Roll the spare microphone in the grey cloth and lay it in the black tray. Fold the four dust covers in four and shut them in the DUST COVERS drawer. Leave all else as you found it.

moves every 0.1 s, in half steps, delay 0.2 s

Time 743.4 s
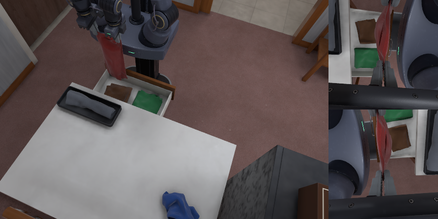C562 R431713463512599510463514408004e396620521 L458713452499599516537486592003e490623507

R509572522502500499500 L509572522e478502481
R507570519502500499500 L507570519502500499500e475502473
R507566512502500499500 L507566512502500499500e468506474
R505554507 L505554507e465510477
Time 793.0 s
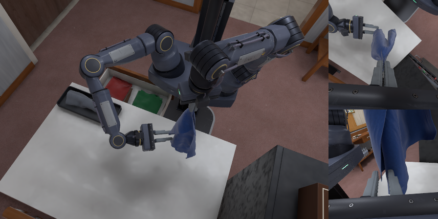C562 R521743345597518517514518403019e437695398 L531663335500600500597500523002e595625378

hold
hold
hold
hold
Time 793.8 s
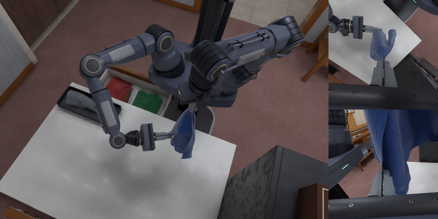C562 R521743345597518517514518403002e437695398 L531663335500600500597500523002e595625378

hold
hold
hold
hold
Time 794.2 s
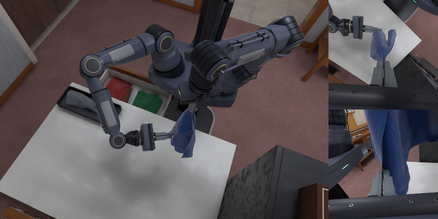C562 R521743345597518517514518403002e437695398 L531663335500600500597500523002e595625378

hold
hold
hold
hold
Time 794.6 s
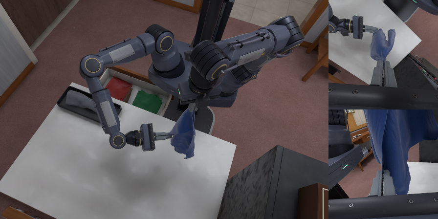C562 R521743345597518517514518403002e437695398 L531663335500600500597500523002e595625378

hold
R497496503498500501500
R476486505497500508500 L507498502500494500500
R453472507494500517500 L511498500500488500500
R442464510494498524500 L513500499503486501500
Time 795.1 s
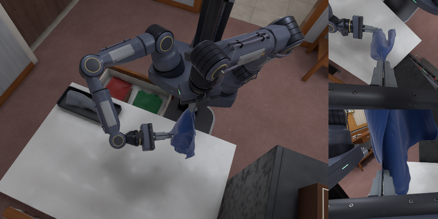C562 R519742345597519517514517402002e437693399 L531663335500600500597500524002e595625378

R442462510492498524500 L513502499503486501500
R445460508492498524500 L512502498503486501500
R445456506492498524500 L510500498503486501500
R447456508494498524500 L511500500502486499500
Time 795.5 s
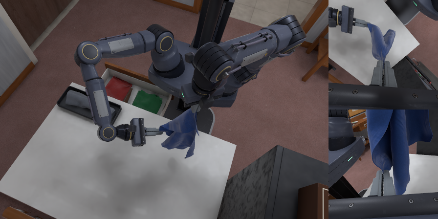C562 R507735347592536516512514402002e436679405 L534664335499600502594500534002e596624378

R451456506494498524500 L513502499500484500500
R455454507494498524500 L513502499501484502500
R459450505494498524500 L513502499503486501500
R459448505493496526500 L511504500503482503500
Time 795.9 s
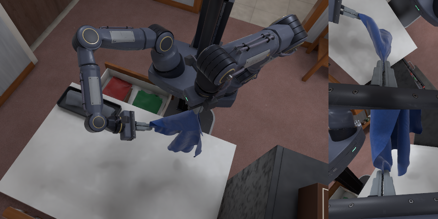C562 R496726348584552515511512401002e438666411 L535664334498600503590500544002e598624378

R459446505492494529500 L509506501503478503500
R459442505491494531500 L511508500504476505500
R459436505491494533500 L511510500506476504500
R462434506493494533500 L511512500506476504500
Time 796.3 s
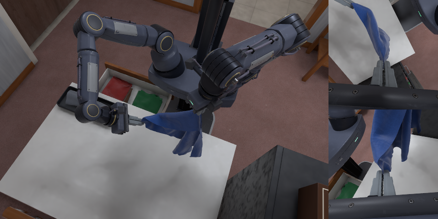C562 R487715348572568514512509401002e443655416 L537666334496600505583501556002e600624379

R462432506493494533500 L511514500504474505500
R464434506493494531500 L509514501504476505500
R467432504491494531500 L509516501504476505500
R470434501493494531500 L509518501504476505500
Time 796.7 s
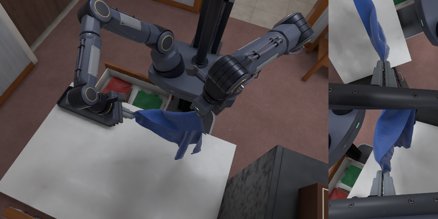C562 R479701349553584513514506401002e449645420 L539669333492599507572501570002e602623380

R474436499493496531500 L507520502504476505500
R478438498491496533500 L504520500506476504500
R483444496491494533500 L503520501507476506500
R489448494491492531500 L499524503505474509500
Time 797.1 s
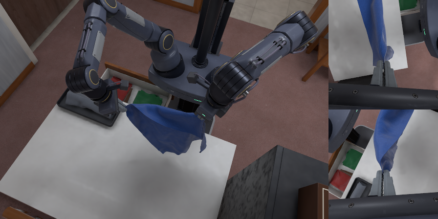C562 R473689349533594509516504401002e456638422 L540673333487599509559500581002e605623381

R492450490491492531500 L497526503503474514500
R496450489491492531500 L493530505504474516500
R499452487491492531500 L491532505505474518500
R502452484489492532500 L488538507504474516500
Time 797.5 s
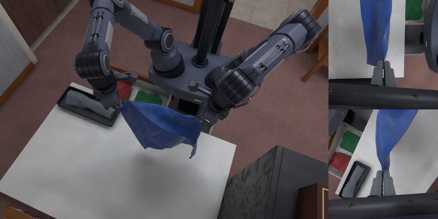C562 R471678347511599504521502402002e461635421 L539679333477597509543502590003e608623383

R504454483489492532500 L488542507504474516500
R505456485489490532500 L486544508505474518500
R507458484491490531500 L483542506505474518500
R507460484491492531500 L481542507504474516500
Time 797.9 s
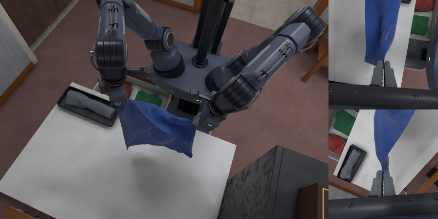C562 R471669343489599497526500404002e467632420 L536687334465593507525502597003e612622385

R509464484490492530500 L481544507504474516500
R508468486488492530500 L481542507504474516500
R508470486489490532500 L479542508504476516500
R508474488489492528500 L475538507501478519500
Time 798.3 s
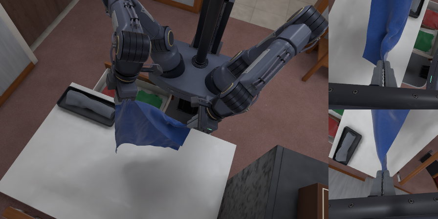C562 R472662339468594489532500405002e472630418 L532697335454589502507501600003e613622386

R510476487490494523500 L472538506497482520500
R510478487490494523500 L468538506495482521500
R511478489490492523500 L463536504495482521500
R511480489490492523500 L458536503495482521500
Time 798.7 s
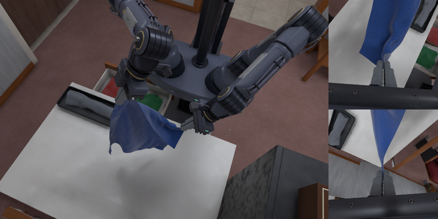C562 R474657336452585481537500407002e476628418 L526705336442581495492501600003e613623386

R513480489489494521500 L454536503495482521500
R513482489489494521500 L453536501495482521500
R513482489489494521500 L449536500495484521500
R513482489490494523500 L447538501495484521500
